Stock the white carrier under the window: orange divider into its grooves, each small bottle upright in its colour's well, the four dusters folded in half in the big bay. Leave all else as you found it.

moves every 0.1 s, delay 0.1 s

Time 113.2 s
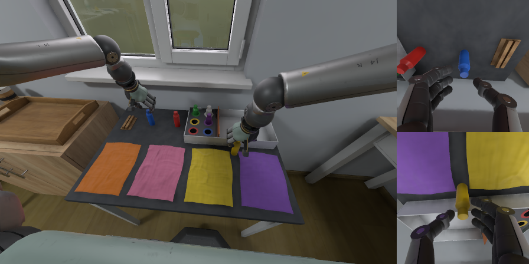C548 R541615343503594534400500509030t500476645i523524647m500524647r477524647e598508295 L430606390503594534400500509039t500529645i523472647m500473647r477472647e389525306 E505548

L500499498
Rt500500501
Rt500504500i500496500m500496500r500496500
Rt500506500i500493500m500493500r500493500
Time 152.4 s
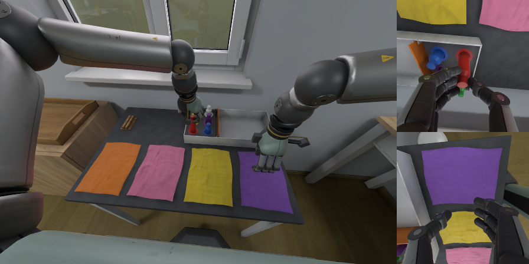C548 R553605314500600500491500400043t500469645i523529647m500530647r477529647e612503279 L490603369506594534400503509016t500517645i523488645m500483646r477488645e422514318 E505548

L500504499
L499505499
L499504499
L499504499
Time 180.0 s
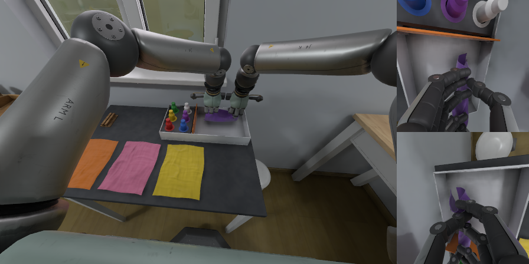C548 R542610385503595531494531405000t500509639i523495641m500520646r477487640e583516306 L513610389503595531506469595000t500516643i523505641m500500645r477512640e457518319 E505548

R498511487495500501500 L497511487495500501500
R498512487495500501500e497505503 L498512488495500501500
R499513489495500500500 L499513488494500500500
R499514490495500500500 L498514489494500500500
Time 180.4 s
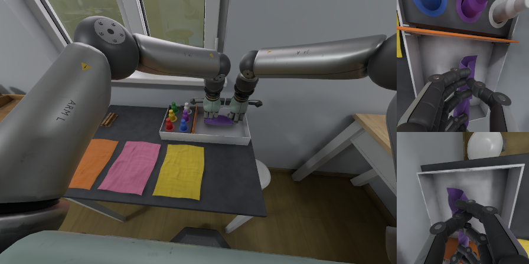C548 R542615380502597524494524403000t500509639i523495641m500520646r477487640e583518307 L512616383502597524507476597000t500516643i523505641m500500645r477512640e457521320 E505548

R499515491494500501500 L498514491495500500500
R499514492494500501500 L499515492495500501500
R499514493495500500500 L499514493495500501500e511508500
R499513494496500500500e496515506 L499513494496500500500e511504499
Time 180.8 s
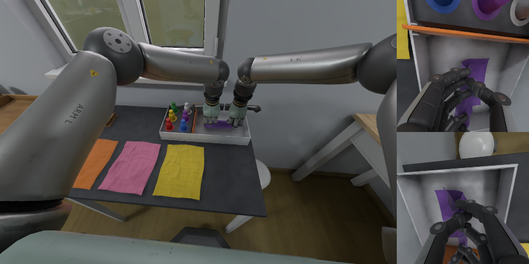C548 R542622376501599516493516401000t500509639i523495641m500520646r477487640e581522309 L512622380501599516507484599000t500516643i523505641m500500645r477512640e460524321 E505548

R499511495496500500500e498517506 L499511496496500500500e509504499
R499510497497500500500 L499509497497500500500e509506500
R499508497498500500500 L500508497498500500500e508506500
R500505498498501500500t500511492 L499506497498500500500e506504499
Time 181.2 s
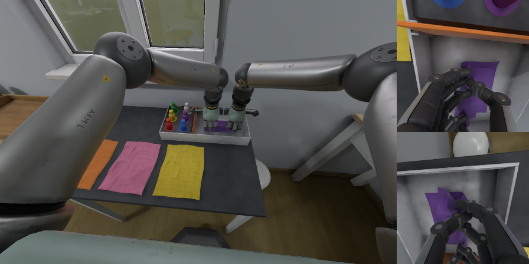C548 R541628375501599510494510401000t500508639i523495641m500520647r477487640e581527311 L512628378501599510507490599000t500516643i523505641m500500645r477512640e462526320 E505548

R499502498 L499503498e506503499
R499501498 Le505502499
L499500499
hold
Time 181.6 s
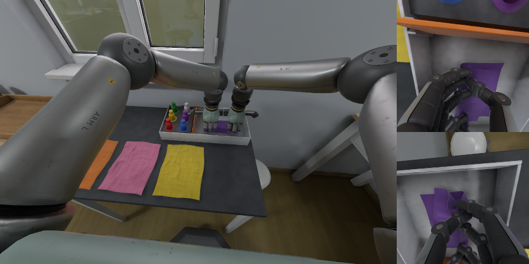C548 R541629374501600509493509401000t500509639i523495641m500520647r477487640e580527311 L512629378501600509507491599000t500516643i523505641m500500645r477512640e464525320 E505548

hold
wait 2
R500499500500499500500
R500499500500498500500 L499498499500499500500
R499498501501498500500 L499497499500497500500
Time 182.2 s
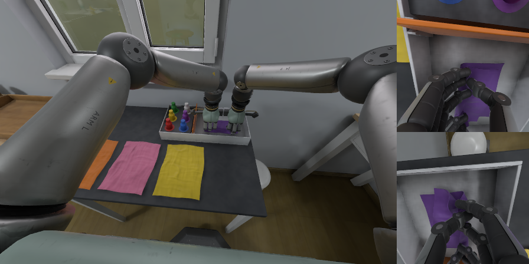C548 R542629375501600509494509401000t500509639i523495641m500521647r477487640e580527311 L512629378501600509507491599000t500516643i523505641m500500645r477512640e464525320 E505548

R499497503501497500500 L499497499501496500500
R499497504501496500500 L499497499501496500500
R499497504501496500500 L499497499501496500500
R499498503501495500500 L499498499501496500500
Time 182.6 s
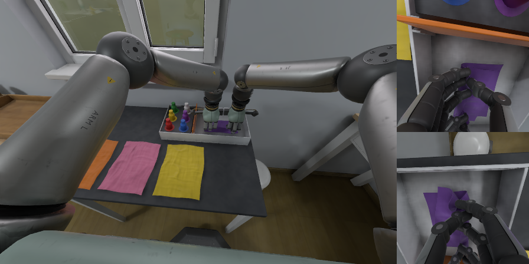C548 R541628376500600510499510401000t500509639i523495641m500520647r477487640e580527311 L511628378500600510501490600000t500516643i523505641m500500645r477512640e463525320 E505548

R499499503500495500500 L498500499501496500500
R500501503500496500500 L498501499500496500500
R499502503500496500500 L499502499500495500500
R499502503500496500500 L500502499500496500500
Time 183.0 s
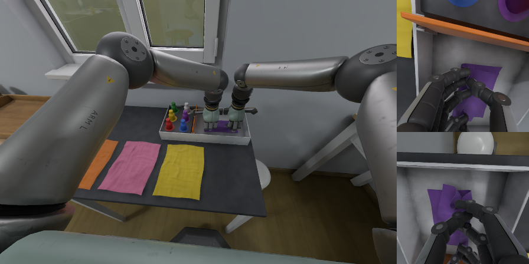C548 R541628378499599510505510401000t500510639i523495641m500521647r477487640e578528311 L511629378500599510495490599000t500516643i523505641m500500645r477512640e463525320 E505548

R499501503500496500500 L499502499500497500500e504502499
R499501502 L499501499500497500500
R499500500501499500500
R499500500501499500500
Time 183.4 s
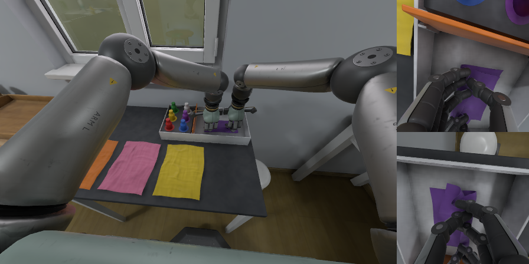C548 R541629380499599510510510401000t500509639i523495641m500520647r477487640e578528312 L511630378499599510490490599000t500516643i523505641m500499645r477512640e464525320 E505548

Li500501500
R500499499 Lt500489495i500502500
hold
hold
hold
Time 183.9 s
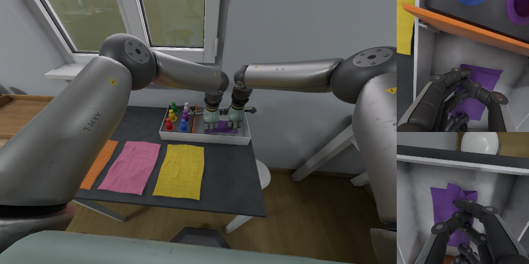C548 R541629380499599511511511401000t500510639i523495641m500521647r477487640e578528312 L511630378499599510490490599000t500507639i523507641m500498647r477512640e464525320 E505548

Lt500490495i500501500
R500499498
hold
Lt500490495
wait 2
R499497500 L499498499501500500500
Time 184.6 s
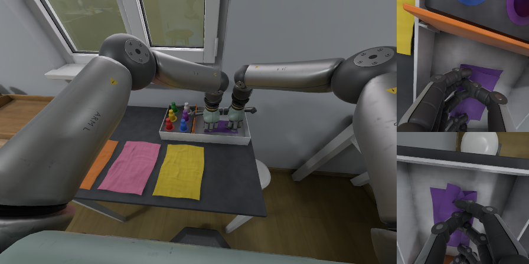C548 R541629380499599511511511401000t500509639i523495641m500520647r477487640e578528312 L511630378499599510490490599000t500507639i523508641m500497648r477512640e464525320 E505548

R499495500 L499496500t500490495
R500493501502500500500 L499493501502499500500e498504502
R500490503503500500500 L500490503503499500500e497504502
R500487505504500500500 L500487504504500500500e498501501
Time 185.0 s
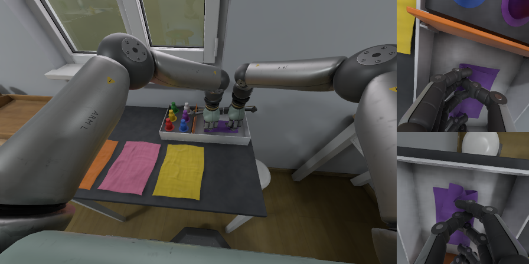C548 R541627381499599513511513401000t500510639i523495641m500521647r477487640e578527311 L511627379499599513489487599000t500506639i523508641m500497648r477512640e463525320 E505548

R500485506505500500500 L500484505504500500500e498500501
R500483506505500500500 L500484506505500500500e497500501
R500484506505500501500 L500485507505500501500e499501500
R501486507505500501500 L500485507505500501500e501501500
